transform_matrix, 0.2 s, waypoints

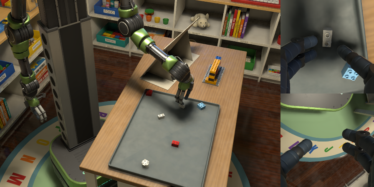R -77 -253 627, 38 8 -92, 90 19 39, 45, tips 0 -32 145, 12 30 147, -12 30 147. L 449 356 840, -1 0 -100, -21 98 0, 29, tips 0 24 146, 12 -23 147, -12 -23 146. Base. Camera 1347 -600 1989, -61 45 -65, 59 81 1
right matrix: -0.202 0.904 0.378 -0.077 0.979 0.187 0.078 -0.253 0.000 0.385 -0.923 0.627; gripper: 0.045; thumb: 0.000 -0.032 0.145; index: 0.012 0.030 0.147; middle: -0.012 0.030 0.147
left matrix: -0.978 -0.210 -0.007 0.449 -0.210 0.978 -0.001 0.356 0.007 0.000 -1.000 0.840; gripper: 0.029; thumb: 0.000 0.024 0.146; index: 0.012 -0.023 0.147; middle: -0.012 -0.023 0.146
base: 0.000 0.000 0.000

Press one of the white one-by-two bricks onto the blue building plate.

right matrix: -0.202 0.903 0.379 -0.077 0.979 0.187 0.078 -0.252 -0.001 0.386 -0.922 0.627; index: 0.012 0.031 0.147; middle: -0.012 0.031 0.147
left matrix: -0.978 -0.210 -0.006 0.449 -0.210 0.978 -0.001 0.355 0.006 0.000 -1.000 0.838; gripper: 0.030; index: 0.012 -0.024 0.147
base: 0.000 0.000 0.001
